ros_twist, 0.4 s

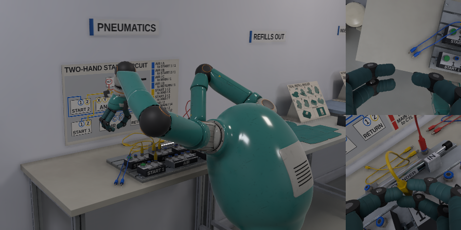R 436 -39 942, 83 -33 -45, -51 -78 -36, 0, tips 0 -10 130, 12 12 132, -12 -2 128. L 346 421 1101, 28 0 -96, 0 -100 0, 21, tips 0 20 130, 12 -19 131, -12 -18 130. Base. Camera -709 1297 1489, 64 -73 -24, -75 -66 2

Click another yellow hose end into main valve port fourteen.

right_twist: {linear: {x: -0.001, y: 0.000, z: -0.028}, angular: {x: 0.00, y: 0.00, z: 0.00}}
right_gripper: {position: 0.000}
right_thumb: {thumb_x: 0.000, thumb_y: 0.000, thumb_z: 0.000}
right_index: {index_x: 0.000, index_y: 0.000, index_z: 0.000}
right_middle: {middle_x: 0.000, middle_y: 0.000, middle_z: 0.000}
left_twist: {linear: {x: 0.000, y: 0.000, z: 0.000}, angular: {x: 0.00, y: 0.00, z: 0.00}}
left_gripper: {position: 0.021}
left_thumb: {thumb_x: 0.000, thumb_y: 0.000, thumb_z: 0.000}
left_index: {index_x: 0.000, index_y: 0.000, index_z: 0.000}
left_middle: {middle_x: 0.000, middle_y: 0.000, middle_z: 0.000}
cmd_vel: {linear: {x: 0.000, y: 0.000}, angular: {z: 0.000}}
